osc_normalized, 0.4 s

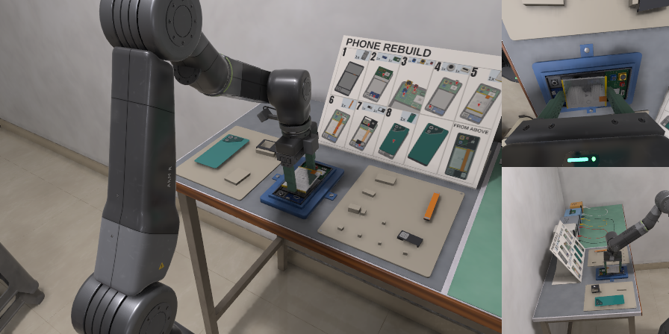R 556 -30 39, 6 -9 -99, 100 0 6, 80. Base. Camera -126 -405 602, 65 50 -57, 58 -82 -6

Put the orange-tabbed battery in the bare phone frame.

[-0.001, 0.000, -0.044, 0.012, 0.009, 0.000, -0.39, 0.000, 0.000, 0.000]
